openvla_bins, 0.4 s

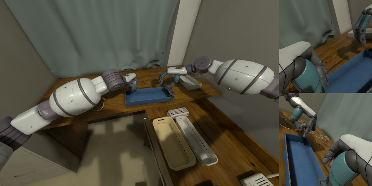R 191 -69 691, -33 66 68, -82 -55 13, 41, tips 21 27 154, 30 89 155, 6 89 155. L -24 -35 670, 30 56 77, -13 83 -54, 0, tips 30 -54 100, 26 -60 154, 9 -54 93. Base. Head -9 40. Camera 610, 0 -77 -64

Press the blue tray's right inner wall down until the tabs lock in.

165 131 136 142 88 104 76 128 129 128 128 127 128 128 127 128 180 124 138 117 116 100 0 128 128 128 128 128 128 128 128 128 128 128 128 128 128
